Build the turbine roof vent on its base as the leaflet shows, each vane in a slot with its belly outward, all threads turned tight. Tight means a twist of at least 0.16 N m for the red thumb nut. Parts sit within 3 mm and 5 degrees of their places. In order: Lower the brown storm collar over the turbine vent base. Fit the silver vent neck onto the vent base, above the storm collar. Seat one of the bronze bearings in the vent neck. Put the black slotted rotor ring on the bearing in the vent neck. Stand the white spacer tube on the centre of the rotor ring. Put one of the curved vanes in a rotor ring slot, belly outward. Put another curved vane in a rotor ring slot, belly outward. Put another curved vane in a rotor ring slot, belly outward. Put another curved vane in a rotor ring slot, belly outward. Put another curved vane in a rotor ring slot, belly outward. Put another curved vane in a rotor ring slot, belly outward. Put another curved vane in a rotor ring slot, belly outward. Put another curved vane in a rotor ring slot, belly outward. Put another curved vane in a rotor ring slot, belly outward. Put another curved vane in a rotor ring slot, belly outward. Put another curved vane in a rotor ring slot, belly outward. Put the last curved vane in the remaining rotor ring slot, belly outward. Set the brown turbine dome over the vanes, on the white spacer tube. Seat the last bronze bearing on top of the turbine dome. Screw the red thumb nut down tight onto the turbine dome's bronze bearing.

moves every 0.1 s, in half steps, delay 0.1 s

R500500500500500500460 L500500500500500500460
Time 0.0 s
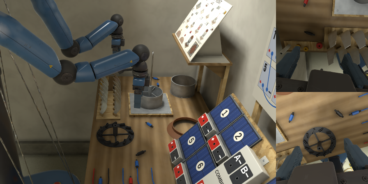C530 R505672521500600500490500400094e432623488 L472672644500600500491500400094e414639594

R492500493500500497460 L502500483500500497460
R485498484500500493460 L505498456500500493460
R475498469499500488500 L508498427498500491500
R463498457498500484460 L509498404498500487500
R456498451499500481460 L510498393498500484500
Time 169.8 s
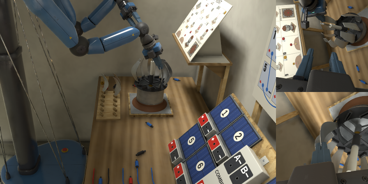C530 R535660590549587500416548525000e433623561 L502619642556559441450580533037e409633659

hold
R500506500
R503512500500496500500
R509510506501484502500
R518502511501474504500
R518500514501468504500
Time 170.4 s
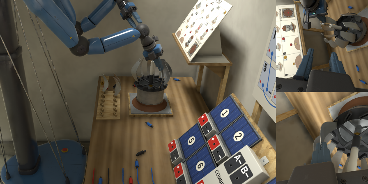C530 R537662591548587504414547518000e435622561 L502619642556559441450580533037e409633659

R516498515501466502500
R514500519502466499500
R513498520500466500500
R511498519500466500500
R509498518502468499500
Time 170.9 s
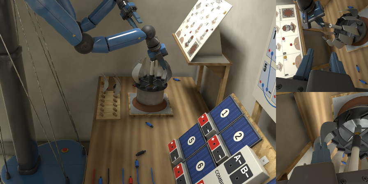C530 R541662596543588519412546490000e441618560 L502619642556559441450580533037e409633659

R506498511500480500500
R502500503500494500500
hold
hold
R497498500499500498515
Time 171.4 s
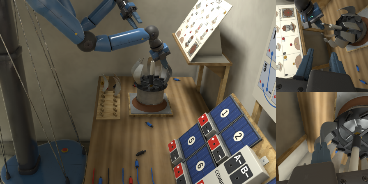C530 R542662598541588524414546479000e442617560 L502619642556559441450580533037e409633659

hold
R500500500500500500500
hold
hold
hold
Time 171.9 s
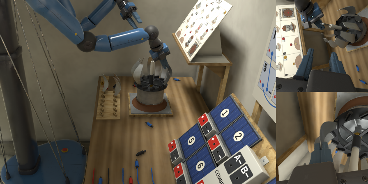C530 R542662598541588524414546479015e442617560 L502619642556559441450580533037e409633659

R497494500
R488478494
R479462485
R468456474500496500500
R459460461500492500500
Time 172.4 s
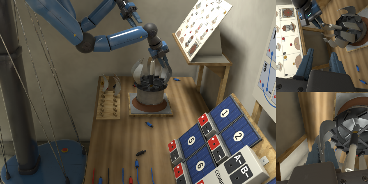C530 R539657596541588524414546479015e439620558 L502619642556559441450580533037e409633659

R447482442500484503500
R438506429500478503500
R424520437500476500500
R411524454500474500500
R405526479500476503500
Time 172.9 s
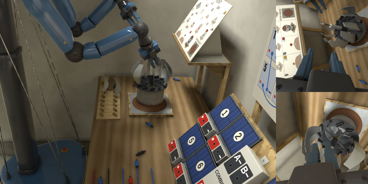C530 R522655580536588531419546464015e424630549 L502619642556559441450580533037e409633659

R401528501500480503500
R400528519498482501500
R400530529498484501500
R403532534501484502500
R408532541501484502500
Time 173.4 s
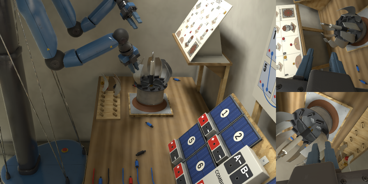C530 R495663583530588536426545450015e401637546 L502619642556559441450580533037e409633659

R417536549501486502500
R428538561500488500500
R442542573500490500500
R454544579501490502500
R464544582501492502500
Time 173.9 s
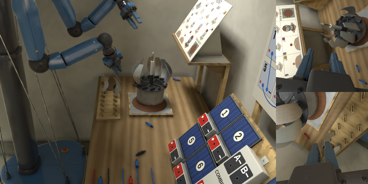C530 R475674600525589539433545441015e389639544 L502619642556559441450580533037e409633659

R471546581501494502500
R483550568500494500500
R492552553
R501552539
R507550527
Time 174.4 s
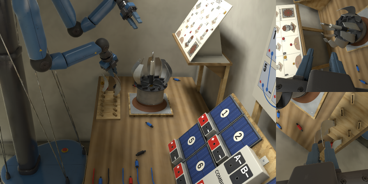C530 R469688618522589540435544438015e392638548 L502619642556559441450580533037e409633659

R510546520
R509538516
R504522509
hold
hold
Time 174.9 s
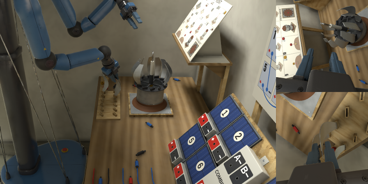C530 R471697623523589540435545438015e395638550 L502619642556559441450580533037e409633659

hold
R500500500500500500485
hold
hold
hold
hold
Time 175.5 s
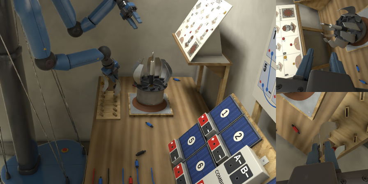C530 R471697623523589540435545438008e395638550 L502619642556559441450580533037e409633659

hold
R500488500
R500468500
R507444492
R517424482500504500500
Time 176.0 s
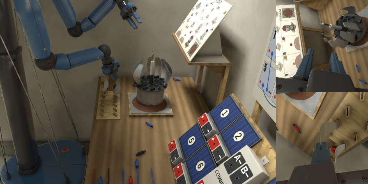C530 R471693623523589540435545438000e395638550 L502619642556559441450580533037e409633659

R526412471500508500500
R531410462500510500500
R535414449500514500500
R537424435500520500500
R538438424500524500500
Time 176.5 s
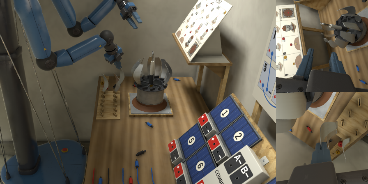C530 R479669612527588538430545445000e397638549 L502619642556559441450580533037e409633659

R537454413500526500500
R539466404499528498500
R538476400499530498500
R543482401499532498500
R551484405499536498500
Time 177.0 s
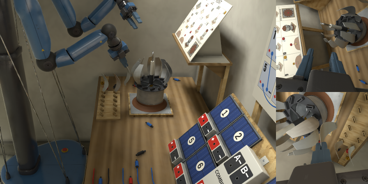C530 R489659587536588530418546465000e398638546 L502619642556559441450580533037e409633659

R569484422499542498500
R587486443499548498500
R601490468500548497500
R605492494500546497500
R602494517499542498500
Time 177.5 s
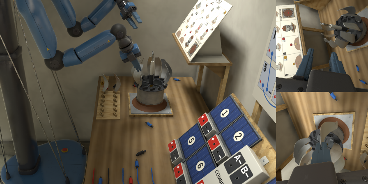C530 R511655571546588513412547501000e414634549 L502619642556559441450580533037e409633659

R594496533499536498500
R578500544500528497500
R558502554500518497500
R538504559499510498500
R524504559
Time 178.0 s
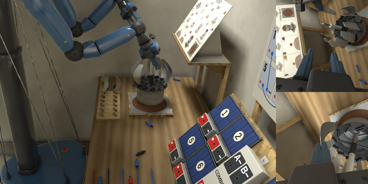C530 R533655581549587500415547524000e431625558 L502619642556559441450580533037e409633659

R513504548
R507502527
R503500510
R500500503
hold
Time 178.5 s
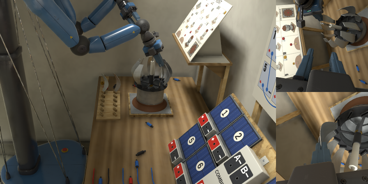C530 R536656590549587499416548525000e434623561 L502619642556559441450580533037e409633659

hold
hold
R498504501
R498508504502500499500
R497508502
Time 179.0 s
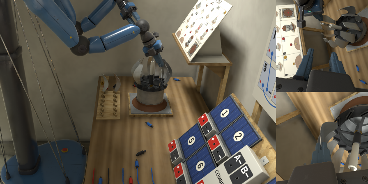C530 R535657590549587500416548525000e434623561 L502619642556559441450580533037e409633659

R498506501
R500510500
R500514500
R499510498
hold
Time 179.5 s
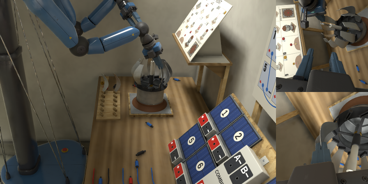C530 R535660590549587500416548525000e433623561 L502619642556559441450580533037e409633659

hold
hold
R500506500
R501512502500498500500
R510510507500486503500
R518502511501472504500
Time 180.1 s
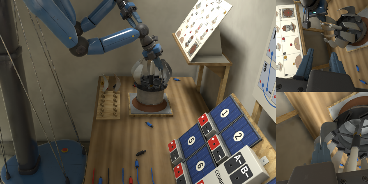C530 R536662591549587502414547521000e434623561 L502619642556559441450580533037e409633659

R521498515501466502500
R518500517501466502500
R514500519500466500500
R511498519500466500500
R511498519500468500500
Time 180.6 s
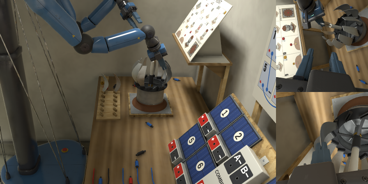C530 R541662595544588518411546492000e439619560 L502619642556559441450580533037e409633659

R509498518500470500500
R504498512502480499500
hold
hold
hold
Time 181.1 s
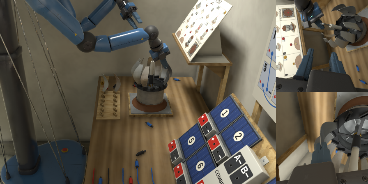C530 R542662598541588525414546480000e442617560 L502619642556559441450580533037e409633659

R500500500500500500515
hold
hold
hold
hold
hold
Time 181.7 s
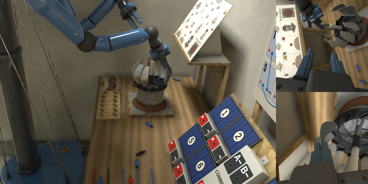C530 R542662598541588525414546480015e442617560 L502619642556559441450580533037e409633659

R494488495
R483468490
R472456479498498501500
R461456464498494501500
R448474447500486500500
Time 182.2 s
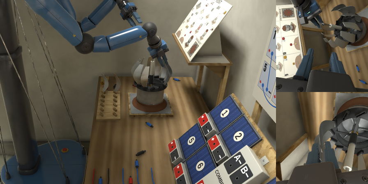C530 R538655595541588524414546478015e438621557 L502619642556559441450580533037e409633659

R436498430500478500500
R424514432500474503500
R412522448500474503500
R403528473500476500500
R397530499498478501500
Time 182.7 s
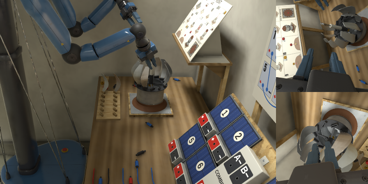C530 R517656579535588532420546461015e420632548 L502619642556559441450580533037e409633659

R396530517498480501500
R394530529500482503500
R399530535500484503500
R403532540501486502500
R407532546501488502500
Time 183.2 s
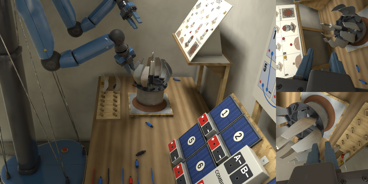C530 R489664586528589537428545448015e397638545 L502619642556559441450580533037e409633659

R414530556500488500500
R421530568500490500500
R429532575501492502500
R434532579501494502500
R436532582500496500500
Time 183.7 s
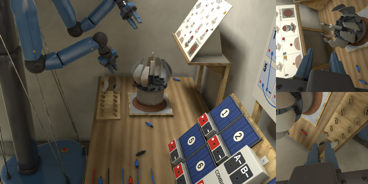C530 R467673603524589539432545441015e384639542 L502619642556559441450580533037e409633659

R439530582500496500500
R441530581501494502500
R449534575
R463544567501496502500
R479550553
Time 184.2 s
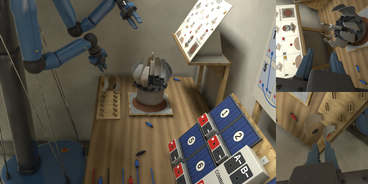C530 R452683625523589540435544439015e386639543 L502619642556559441450580533037e409633659

R496552538
R506550525
R510546520
R507534512
hold
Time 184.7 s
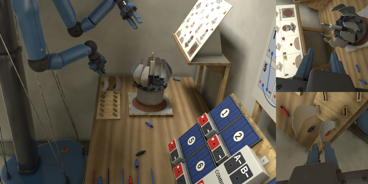C530 R451696634522589540435544438015e389639547 L502619642556559441450580533037e409633659

R500502500
hold
hold
R500498500500500500485
hold
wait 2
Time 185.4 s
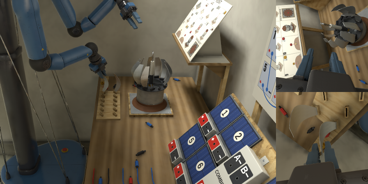C530 R452697634522589540435544438011e389639547 L502619642556559441450580533037e409633659

hold
hold
R499490498
R499470498500500500500
R505446494
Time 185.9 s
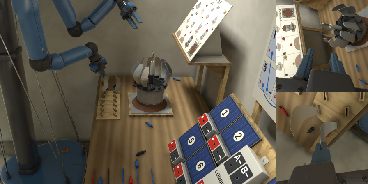C530 R452695634522589541435545438000e389639547 L502619642556559441450580533037e409633659

R515424484500504500500
R525414474500508500500
R533412463500510500500
R540418453500512500500
R544428442500514500500
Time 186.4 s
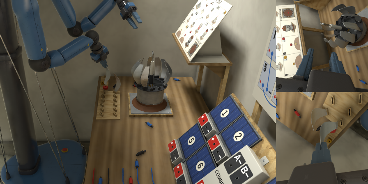C530 R458674627525588540432545442000e390639547 L502619642556559441450580533037e409633659

R549440431499518498500
R553454423499520498500
R554468415500520500500
R556480411500522500500
R557488408499524498500
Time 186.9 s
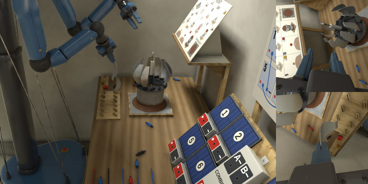C530 R471661606531588535423545455000e391639545 L502619642556559441450580533037e409633659

R557488408499522498500
R558488410499522498500
R559488412499524498500
R565488417499526498500
R576488424499530498500
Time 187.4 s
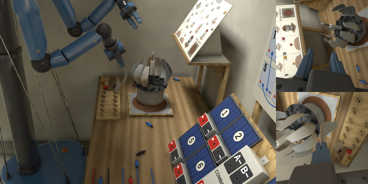C530 R487657582539588527415546473000e395638545 L502619642556559441450580533037e409633659

R586490441500534500500
R599492462499538498500
R604492483499542498500
R605494504500542497500
R600496521500538497500
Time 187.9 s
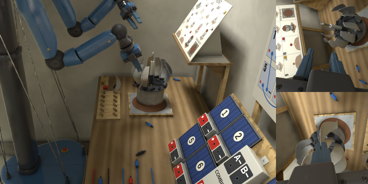C530 R512655570546588513411546503000e415634549 L502619642556559441450580533037e409633659

R589496533499534498500
R573498545499526498500
R555502554500518497500
R537504557500510497500
R523504558
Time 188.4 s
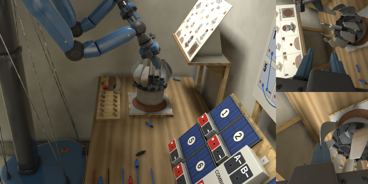C530 R533656581549587501415547525000e431625558 L502619642556559441450580533037e409633659

R512504546
R506502525
R503500510
hold
hold
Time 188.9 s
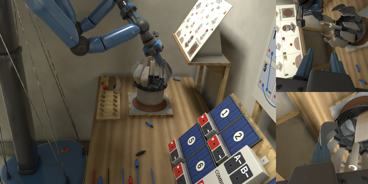C530 R535656590549587500416548525000e434623561 L502619642556559441450580533037e409633659

hold
hold
R500504503
R500508503
R498510501
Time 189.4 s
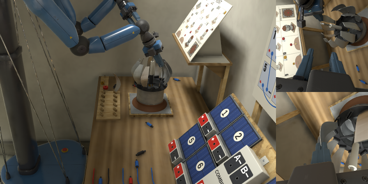C530 R535657590549587500416548525000e434623561 L502619642556559441450580533037e409633659

R499508498
R500512500
R500514500
R498510501
hold
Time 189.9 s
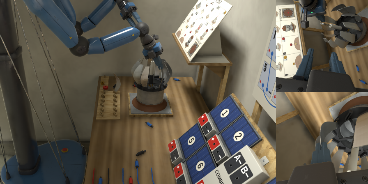C530 R535661590549587500416548525000e433623561 L502619642556559441450580533037e409633659

hold
hold
R503506498501498502500
R505512496502498503500
R503508498
hold
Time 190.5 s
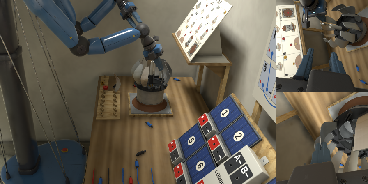C530 R536662590548588502415546525000e434623561 L502619642556559441450580533037e409633659

hold
hold
R500500500498500501515
hold
hold
hold
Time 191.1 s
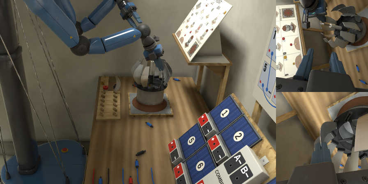C530 R536662590547588501414546524014e434623561 L502619642556559441450580533037e409633659

hold
hold
R493488500
R482468499
R470458493500496500500
R458456484500488500500
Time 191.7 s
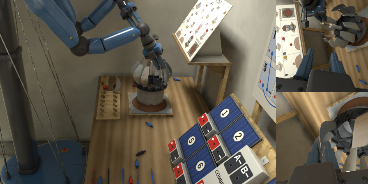C530 R533658589547588501414546524015e432624560 L502619642556559441450580533037e409633659

R444470472500474500500
R428496456500456500500
R415518456500446503500
R407526469500446503500
R403530490500450500500
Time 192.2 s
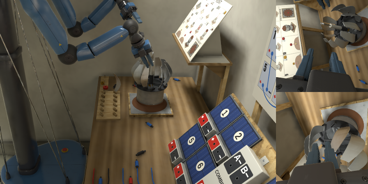C530 R515655581544588518411545493015e415634550 L502619642556559441450580533037e409633659

R401532511500454500500
R402534525498458501500
R405536536500462503500
R411538548501466502500
R422538560500470500500
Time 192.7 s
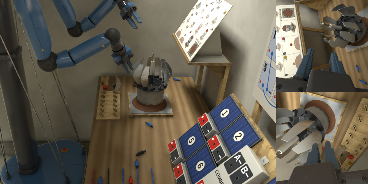C530 R488665586533588533421545458015e394638545 L502619642556559441450580533037e409633659

R436538572500476500500
R449536583501482502500
R461536589500484503500
R470534594501488502500
R475532593500490500500
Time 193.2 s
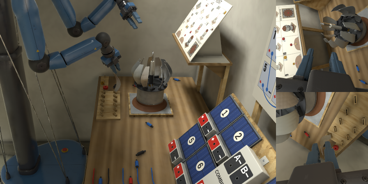C530 R473675608525589538431544443015e391639546 L502619642556559441450580533037e409633659

R475534591500490500500
R482538583503492500500
R490544567503494500500
R500548550
R506550535500498500500
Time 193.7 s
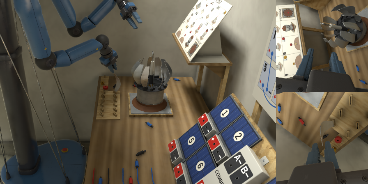C530 R468686630522589540435544438015e397638553 L502619642556559441450580533037e409633659

R509548523
R509542518
R507530512
R504512505
hold
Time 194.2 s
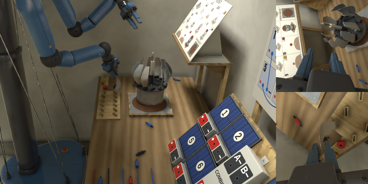C530 R470697635522589540436544438015e400637556 L502619642556559441450580533037e409633659

hold
hold
R500500500500500500485
hold
hold
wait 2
